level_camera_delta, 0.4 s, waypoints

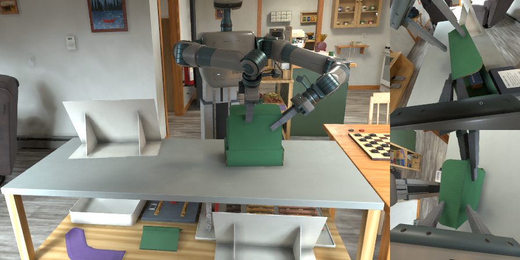R 200 345 1226, 2 82 57, -4 57 -82, 67. L 301 406 1214, -77 64 5, 6 0 100, 9. Base. Camera 1401, -1 32 95, 100 4 0

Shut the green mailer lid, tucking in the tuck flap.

R502530507496500500488 L498499499500499500521 B500500500
